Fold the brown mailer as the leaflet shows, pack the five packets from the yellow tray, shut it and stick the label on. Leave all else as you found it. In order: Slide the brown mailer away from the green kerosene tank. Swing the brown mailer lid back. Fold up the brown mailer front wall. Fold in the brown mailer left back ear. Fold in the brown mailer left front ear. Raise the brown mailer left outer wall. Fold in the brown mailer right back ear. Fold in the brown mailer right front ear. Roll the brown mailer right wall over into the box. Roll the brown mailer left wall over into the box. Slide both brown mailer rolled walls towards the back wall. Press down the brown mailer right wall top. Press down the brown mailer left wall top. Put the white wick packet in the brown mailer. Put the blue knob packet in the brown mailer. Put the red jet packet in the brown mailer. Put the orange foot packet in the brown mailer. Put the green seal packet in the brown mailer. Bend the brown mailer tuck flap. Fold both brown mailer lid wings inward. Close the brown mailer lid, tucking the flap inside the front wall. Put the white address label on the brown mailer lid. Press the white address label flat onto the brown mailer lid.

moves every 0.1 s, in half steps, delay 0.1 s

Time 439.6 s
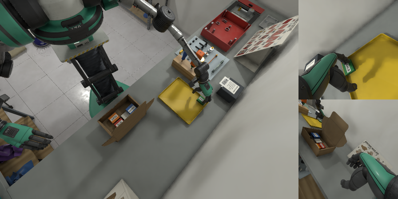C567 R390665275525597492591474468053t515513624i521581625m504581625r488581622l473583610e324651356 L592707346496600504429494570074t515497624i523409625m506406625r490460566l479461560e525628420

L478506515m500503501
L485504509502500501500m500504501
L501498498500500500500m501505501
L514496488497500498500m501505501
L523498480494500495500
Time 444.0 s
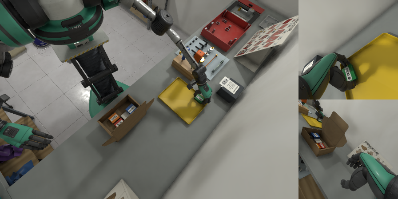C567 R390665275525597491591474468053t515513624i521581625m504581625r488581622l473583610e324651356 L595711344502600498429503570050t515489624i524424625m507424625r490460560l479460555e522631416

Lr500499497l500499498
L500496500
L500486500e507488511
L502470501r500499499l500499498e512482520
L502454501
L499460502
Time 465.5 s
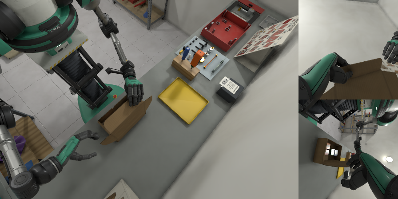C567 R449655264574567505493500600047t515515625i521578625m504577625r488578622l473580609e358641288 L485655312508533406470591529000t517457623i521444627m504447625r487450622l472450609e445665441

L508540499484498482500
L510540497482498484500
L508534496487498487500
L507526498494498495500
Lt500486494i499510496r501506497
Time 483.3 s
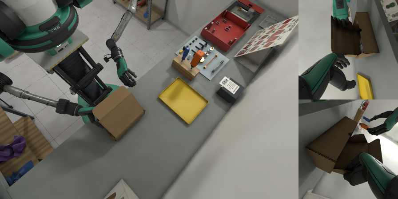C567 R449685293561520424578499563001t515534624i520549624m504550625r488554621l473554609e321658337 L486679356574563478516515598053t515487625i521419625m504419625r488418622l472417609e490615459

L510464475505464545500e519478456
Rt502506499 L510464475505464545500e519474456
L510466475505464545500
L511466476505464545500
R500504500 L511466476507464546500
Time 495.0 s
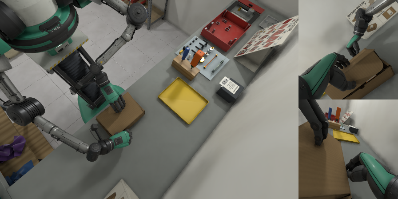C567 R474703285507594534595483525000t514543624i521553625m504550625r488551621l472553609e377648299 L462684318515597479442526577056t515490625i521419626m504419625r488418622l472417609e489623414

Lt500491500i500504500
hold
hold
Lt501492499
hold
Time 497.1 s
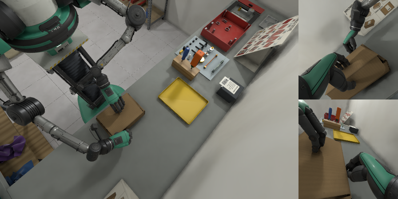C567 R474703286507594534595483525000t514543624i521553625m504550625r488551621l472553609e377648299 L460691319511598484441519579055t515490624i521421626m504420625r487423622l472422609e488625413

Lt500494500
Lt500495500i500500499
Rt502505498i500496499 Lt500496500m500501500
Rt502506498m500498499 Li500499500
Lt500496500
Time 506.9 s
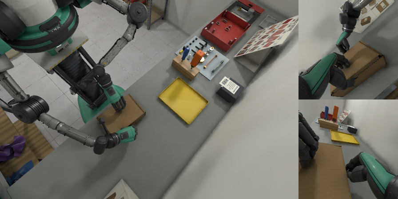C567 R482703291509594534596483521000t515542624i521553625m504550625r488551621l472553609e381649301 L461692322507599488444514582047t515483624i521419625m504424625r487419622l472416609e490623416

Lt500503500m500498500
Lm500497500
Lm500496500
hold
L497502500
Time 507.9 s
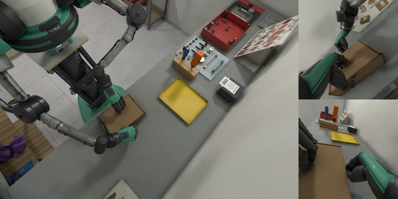C567 R482703292509594534596483521000t515542624i521553625m504550625r488551621l472553609e381649301 L460696323508599488444514582054t515487624i521419625m504418625r487419622l472416609e489625415

hold
R500500500 Lm500502500
hold
Lm501503500
hold
Lm501504500
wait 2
R496472492 L498480503t500496500i500504500m500505500r500504500l500504500
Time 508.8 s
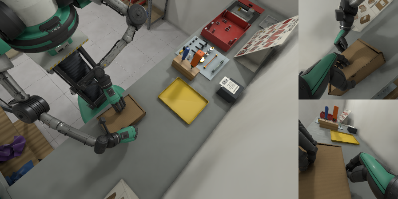C567 R482703292509594534596483521000t515542624i521553625m504550625r488551621l472553609e381649301 L460696323508599488444515582054t515487624i521419625m504418625r487419622l472416609e489625416

R494442482 L501454508t500491500i500509500m500510500r500510500l500509500
R489426479 L515434510497500498500t500492500m500508500r500508500l500507500e519464518
R485426480498500499500 L531428509494500495500i500502500m500501500l500505500e521458525
R469422488495502496500 L552430508491500493500t500499500i500502500m500501500r500502500e520460539
R449420493491504493500 L569432509487498490500t500496500i500505500m500504500r500504500l500504500e519462550
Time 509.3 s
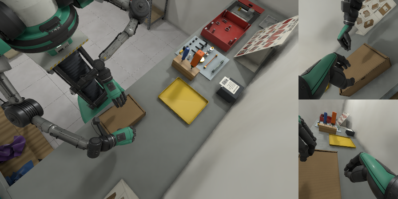C567 R480688287510594533596482521000t515542624i521553625m504550625r488551621l472553609e377647297 L464682325510598485444518581038t515479625i521426625m504426625r487427622l472425609e492618419

R434420499486508489500 L577434510483498489500t500496500i500505500r500503500e515464558
R425422504484510488500 L578436508483500489500t500499500i500501500m499500500e511468560
R420422508484510488500 L578436508484500488500t500494499i500503500m500501500l500501500e508468555
R420424508484508488500 L578436508484498488500t500499500i500501500m500501500
R421426506484508488500 L579436506483498489500
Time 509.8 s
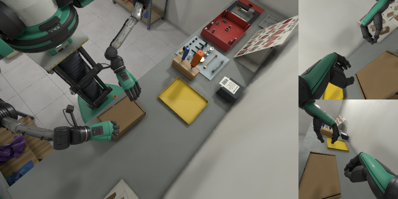C567 R462667287522596518595475516000t515542624i521553625m504550625r488551621l472553609e353646292 L485665326521594472447535577029t515474624i521431626m504429625r487430622l473428609e496609434

R428430507484508488500 L581436508483498489500
R454454507491504493500 L579436509483498489500
L578434508483498486500
L581438508484500488500e494480536
L582438506483500489500e495476532
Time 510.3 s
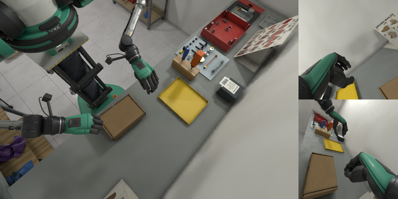C567 R450655288530595508594469514000t515542624i521553625m504550625r488551621l472553609e334640292 L506647328531585458450552569029t515475625i521432626m504431625r487430622l473428609e496604447

R501500498500500500500 L580436505483498489500
L578438508483498489500
L578434508483498486500
L579436509483498486500
L579436506483498489500
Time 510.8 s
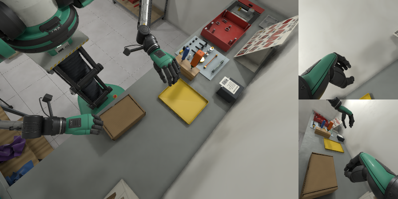C567 R450655288530595508594469514000t515542624i521553625m504550625r488551621l472553609e335640292 L528630329540575447456567560029t515475625i521432626m504431625r487430622l473428609e494600454

L575442506485500490500
L548462504491500493500
hold
hold
hold
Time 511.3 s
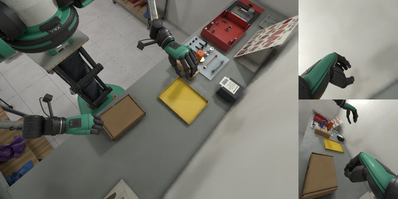C567 R450655288530595508594469514000t515542624i521553625m504550625r488551621l472553609e335640292 L541620330544567441460574554029t515475625i521432626m504431625r487430622l473428609e494599455

hold
hold
L500500497
hold
hold
L499500502498500499500
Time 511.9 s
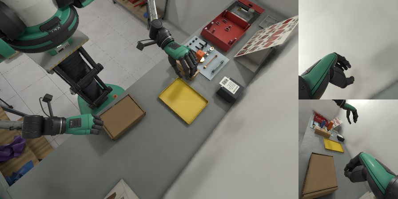C567 R450655288530595508594469514000t515542624i521553625m504550625r488551621l472553609e335640292 L541620330544567441460574554029t515475625i521432626m504431625r487430622l473428609e494600455

hold
L500500500
R500510500e497504498 L501508498e498524499
R500526500e497516495 L500526497e498564499
R500542500e495530493 L500546500500500503500e496592499
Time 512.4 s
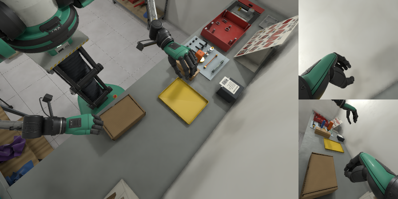C567 R450655288530595508594469514000t515542624i521553625m504550625r488551621l472553609e334640292 L541620330545567440461575554029t515475625i521432626m504431625r487430622l473428609e494602455

R500552500e493536492 L500554500e494602498
R500552500e493536492 L501552498500500500500e494596498
R500548500e496536492 L500548500e495586496
R500540500e498536493 L500540500e497576498
R500538500e499534492 L500536500e498572496
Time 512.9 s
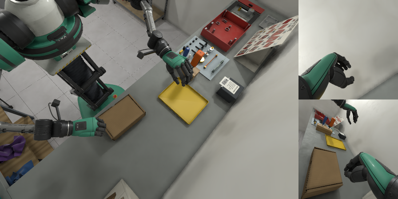C567 R450670288530595508594469514000t515542624i521553625m504550625r488551621l472553609e333651290 L541635330544567441460574554029t515475625i521432626m504431625r487430622l473428609e493630454

R498538499e497532490 L500538500e497578495
R500534500e496532489 L499534502e495580493
R500520500e499524489 L499520502e495572491
Re499508492 L499502502e495546491
hold
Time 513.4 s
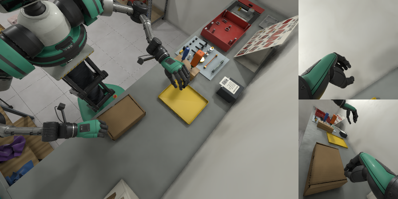C567 R450678288530595508594469514000t515542624i521553625m504550625r488551621l472553609e332658287 L541643330544567441460574554029t515475625i521432626m504431625r487430622l473428609e491648452

hold
hold
hold
B500501500
B500504499
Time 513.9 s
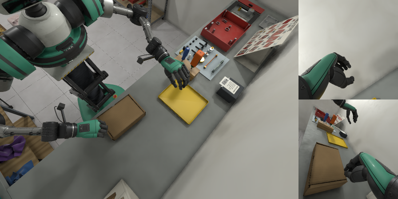C567 R450677288530595508594469514000t515542624i521553625m504550625r488551621l472553609e332657287 L541643330544567441460574554029t515475625i521432626m504431625r487430622l473428609e491648452

B500509497
B500515494
B500521493
B501527491
B501532489
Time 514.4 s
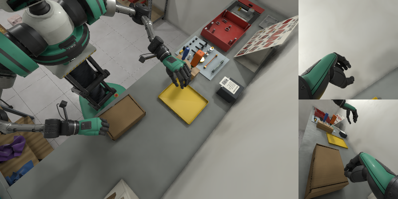C567 R452678291530595508594469513000t515542624i521553625m504550625r488551621l472553609e334657292 L543643332544567440461574554029t515475625i521432626m504431625r487430622l473428609e496648456

B501537488
B501542487
R500498503 B501546485
B501550483
L502500501 B501554482
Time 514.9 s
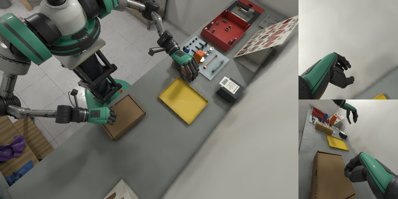C567 R460677304530595506595469509000t515542624i521553625m504550625r488551621l472553609e343657311 L553643341541567438463574556029t515475625i521432626m504431625r487430622l473428609e512648466

B502557481
B502560480
B502562479
B501563479
B502564479
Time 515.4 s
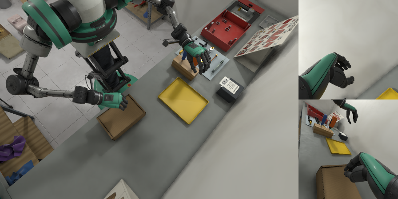C567 R474677323531595504595469502000t515542624i521553625m504550625r488551621l472553609e357657338 L569643353536567435467574559029t515475625i521432626m504431625r487430622l473428609e536648480

B502565478
B502565478
B501565479
B502564479
B502562479
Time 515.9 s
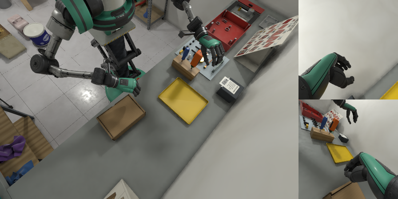C567 R490677343531595502595469494000t515542624i521553625m504550625r488551621l472553609e375657366 L588643365531567433472574561029t515475625i521432626m504431625r487430622l473428609e565648495

B502560480
B501558481
B501554482
B501551483
B501547484
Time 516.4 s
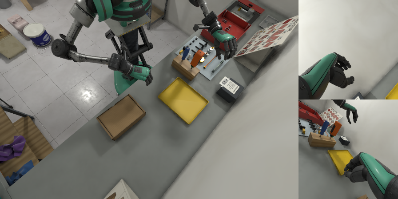C567 R507677360531595499594469487000t515542624i521553625m504550625r488551621l472553609e393657391 L605643374526567431476574563029t515475625i521432626m504431625r487430622l473428609e592648506

B501543486
B501538488
B501533489
B501528490
B500522492
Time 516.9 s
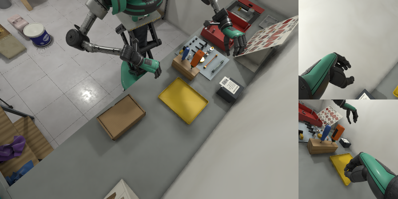C567 R519677370531595498594469483000t515542624i521553625m504550625r488551621l472553609e407657408 L618643380522567429480574564029t515475625i521432626m504431625r487430622l473428609e611648512

B500517495
B500511497
hold
hold
hold
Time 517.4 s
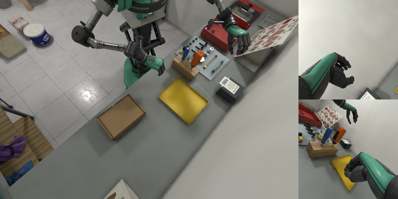C567 R524677374531595497593469481000t515542624i521553625m504550625r488551621l472553609e412657414 L623643382521567429481574564029t515475625i521432626m504431625r487430622l473428609e618648514

L501530498498500499500
L510562497496500499500
L512580497
L511578496496500499500
L509576495496500499500
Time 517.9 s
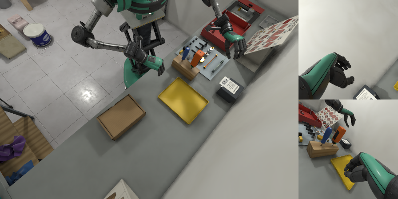C567 R523677374531595497593469481000t515542624i521553625m504550625r488551621l472553609e412657414 L624655382521566428482575563029t515475625i521432626m504431625r487430622l473428609e614657515

L508576496496500499500
L511574496496500499500
L511574496496500499500
L511576496496500499500
L508572496497500498500
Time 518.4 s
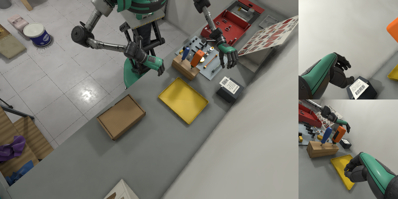C567 R523677374531595497593469481000t515542624i521553625m504550625r488551621l472553609e412657414 L626673380521563425482578560029t515475625i521432626m504431625r487430622l473428609e606667515

L505544497
L501514498
hold
hold
hold
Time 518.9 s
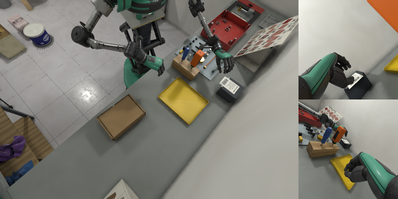C567 R523677374531595497593469481000t515542624i521553625m504550625r488551621l472553609e412657414 L627684380522562424483579560029t515475625i521432626m504431625r487430622l473428609e599674513

hold
hold
L502498501
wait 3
L502518494
L507536488
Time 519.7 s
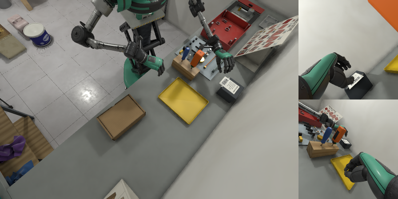C567 R523677374531595497593469481000t515542624i521553625m504550625r488551621l472553609e412657414 L628683380522562424483579559029t515475625i521432626m504431625r487430622l473428609e600674513

L510544485
L510542485
L508538483500498500500
L511532483
L514520483
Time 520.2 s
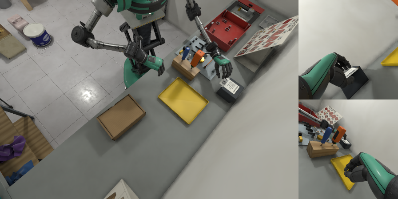C567 R523677374531595497593469481000t515542624i521553625m504550625r488551621l472553609e412657414 L630695376522562425483579559029t515475625i521432626m504431625r487430622l473428609e594678507

L516510482
L519502482
L519500482
L511498489
hold
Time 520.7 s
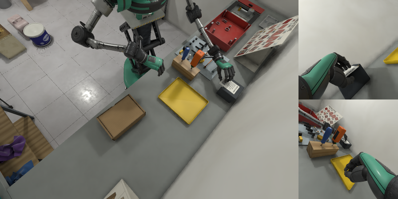C567 R523677374531595497593469481000t515542624i521553625m504550625r488551621l472553609e412657414 L635697371522562425483579559029t515475625i521432626m504431625r487430622l473428609e593677500

hold
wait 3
Lt500495500i500506500m500505500r500505500l500505500
hold
Lt500495500i500506500m500505500r500505500l500505500
Lt500495500i500506500m500505500r500505500l500505500
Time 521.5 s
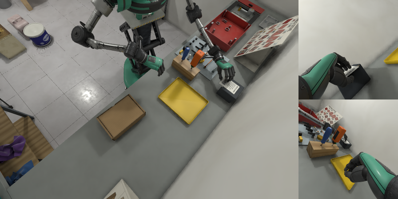C567 R523677374531595497593469481000t515542624i521553625m504550625r488551621l472553609e412657414 L635697371522562425483579559022t515472625i521436626m504434625r487434622l473432609e593677500

Lt500496500i500506500m500505500r500505500l500505500
Lt500495500i500506500m500505500r500505500l500505500
Lt500495500i500506500m500505500r500506500l500505500
Lt500495500i500506500m500505500r500506500l500505500
Lt500495500i500502500m500505500r500506500l500505500
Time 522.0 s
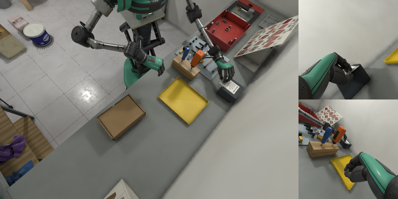C567 R523677374531595497593469481000t515542624i521553625m504550625r488551621l472553609e412657414 L635697371522562425483579559008t515465625i521444626m504442625r487441622l473439609e593677500

Lt500494500i500501499m500505500r500505500l500506500
Lt500497499i500504499m500501500r500505500l500506500
Lt501492497i500509497m500502498r500505500l500506500
L501502498500500500500t501488495i499512496m500503497
Lt502484494i499512495m500504497r501503499
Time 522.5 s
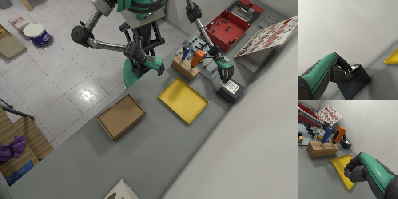C567 R523677374531595497593469481000t515542624i521553625m504550625r488551621l472553609e412657414 L635696371522562424483579559003t515463625i521445627m504445626r487449622l472448610e593677500

Lt501486495i499511496m500502499r501504498
L500506500t501489496i499511496
hold
hold
hold
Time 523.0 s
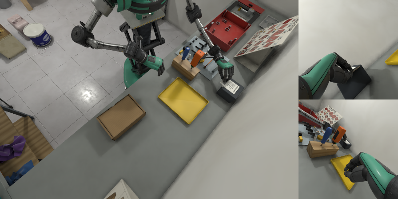C567 R523677374531595497593469481000t515542624i521553625m504550625r488551621l472553609e412657414 L635696371522561424483579559000t516459623i522446626m504447624r487451622l472450609e593677500

hold
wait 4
L496502502
L492494507
L484482513
L478470521
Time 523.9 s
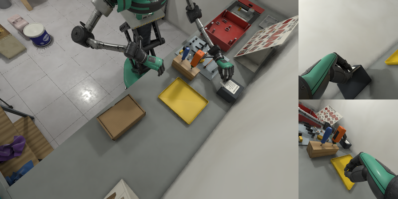C567 R523678374531595497593469481000t515542624i521553625m504550625r488551621l472553609e412657414 L635695371523561424483579559000t516459623i522446626m504447624r487451622l472450609e593677501

L479460524m500502499r500501500
L480456522
L480450522
L479442524e535472536
L479432524m501504499r500501500
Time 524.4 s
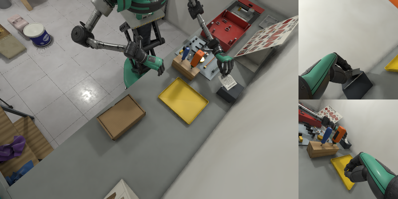C567 R523677374531595497593469481000t515542624i521553625m504550625r488551621l472553609e412657414 L629685377523562425483579559000t515459623i522449626m504446624r488453621l472450609e598674510

L479422524
L481416524
L484410520
L488410516
L493410509500502500500
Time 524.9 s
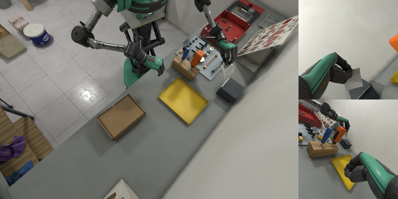C567 R523677374531595497593469481000t515542624i521553625m504550625r488551621l472553609e412657414 L624664383523561424483579559000t515459623i522449626m505447625r488454621l472450609e609664517

L498410503e540438498
L499408502e536438493
L499428502e523456493
L500464500e510480497
L500490500t501490497i499508497m500504498e501494498
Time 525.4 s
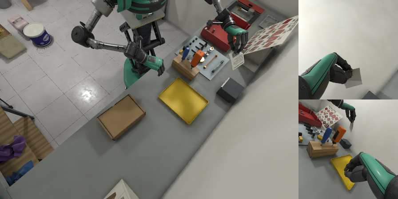C567 R523677374531595497593469481000t515542624i521553625m504550625r488551621l472553609e412657414 L623641384522561424483579559000t515459623i522449626m505447625r488454621l472450609e618650517

hold
hold
hold
B500496500
B499491501
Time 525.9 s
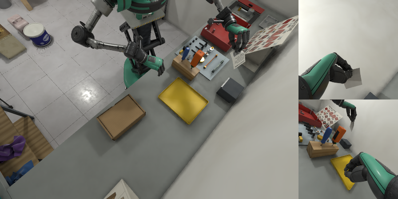C567 R523677374531595497593469481000t515542624i521553625m504550625r488551621l472553609e412657414 L623640384522561424483579559000t515459624i522448626m504447625r488454621l472450609e618649517

B498485502
B498480503
B498476504
B497472504
Lt502490496m500505497 B497467504
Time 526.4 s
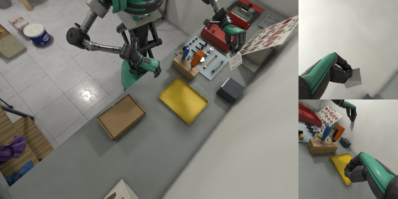C567 R517677370531595497593469482000t515542624i521553625m504550625r488551621l472553609e405657409 L617640381523561424482579559000t515459624i522448626m504447625r488454621l472450609e610649514

B497462505
B496459506
B495455506
B495452507
B495449507
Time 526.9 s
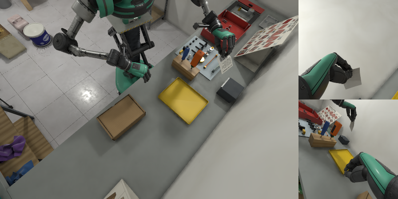C567 R501677361531595498594469484000t515542624i521553625m504550625r488551621l472553609e389657398 L601640374524561425481579558000t515459623i522448626m504447624r488454621l472450609e591649507

B495446507
B495444508
B495442508
B495441508
B494440508
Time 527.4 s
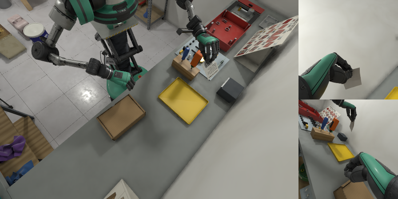C567 R479677348531595499594469486000t515542624i521553625m504550625r488551621l472553609e366657382 L578640364526561425480579558000t515459623i522448626m504447624r488454621l472450609e565649496

B494439509
B494439509
B495439508
B495440508
B495441508
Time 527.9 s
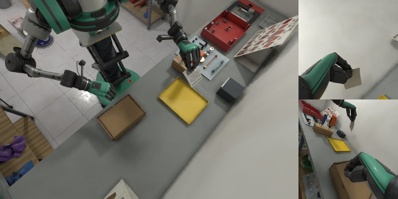C567 R454677333531595500595469489000t515542624i521553625m504550625r488551621l472553609e340657363 L553640351529561426478579557000t515459623i522448626m504447624r488454621l472450609e537649483

B494444508
B495445507
B495448507
B495450507
B495453507
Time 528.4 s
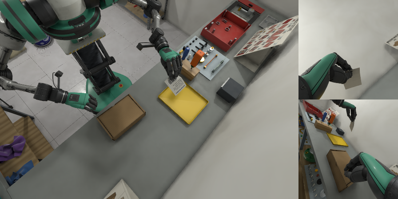C567 R432677318531595501595469492000t515542624i521553625m504550625r488551621l472553609e318657344 L531640339531561427476579556000t515459623i522448626m504447624r488454621l472450609e510649470

B496457506
B497461505
B497465505
B497469504
B497473503
